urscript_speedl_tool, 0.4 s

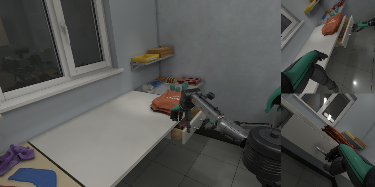R 434 760 1165, -54 72 43, -58 -69 44, 12, tips 15 34 124, 21 60 125, 4 60 125, -13 61 121, -28 64 110. L 170 457 745, -1 100 -1, 20 0 -98, 96, tips 15 12 123, 21 -104 125, 4 -106 125, -13 -107 122, -27 -101 104. Base. Camera 1442, -3 35 94, 100 9 0

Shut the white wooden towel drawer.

speedl(in_tool([-0.003, 0.056, 0.053, 0.00, 0.00, 0.00]), a=5) # right
rq_move(219) # right
set_thumb([0.000, 0.000, 0.000]) # right
set_index([0.000, 0.000, 0.000]) # right
set_middle([0.000, 0.000, 0.000]) # right
set_ring([0.000, 0.000, 0.000]) # right
set_little([0.000, 0.000, 0.000]) # right
speedl(in_tool([0.000, 0.000, 0.000, 0.00, 0.00, 0.00]), a=5) # left
rq_move(0) # left
set_thumb([0.000, 0.000, 0.000]) # left
set_index([0.000, 0.000, 0.000]) # left
set_middle([0.000, 0.000, 0.000]) # left
set_ring([0.000, 0.000, 0.000]) # left
set_little([0.000, 0.000, 0.000]) # left
set_base([0.000, 0.000, 0.000])
